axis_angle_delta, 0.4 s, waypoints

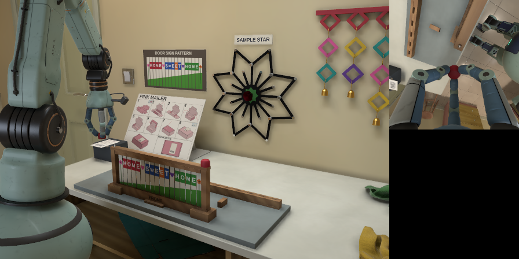R 283 196 224, 0 1 -100, -100 -3 0, 22, tips 0 -18 147, 16 9 146, -18 10 146. Base. Camera -364 -849 522, 71 66 -24, 68 -73 -2

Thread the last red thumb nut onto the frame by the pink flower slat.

position: 1.6 -4.3 -1.0; rotation: -0.04 -0.03 1.00 11.3; gripper: 0.7; thumb: 0.0 0.5 -0.2; index: -0.6 -0.3 -0.3; middle: 0.7 -0.4 -0.3
base: 0.0 0.0 0.0
